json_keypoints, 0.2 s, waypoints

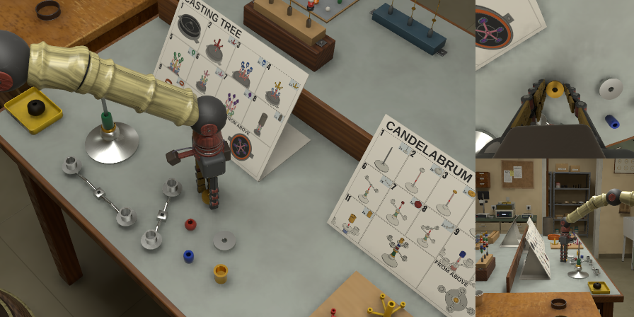R 722 -365 24, 0 1 -100, -29 -96 -1, 43. Camera 201 -1184 1382, 37 50 -78, 81 -58 1
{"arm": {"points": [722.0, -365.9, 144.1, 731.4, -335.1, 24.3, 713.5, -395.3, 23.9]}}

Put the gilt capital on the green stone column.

{"arm": {"points": [722.0, -365.9, 144.1, 728.7, -343.9, 24.2, 716.0, -386.6, 23.9]}}
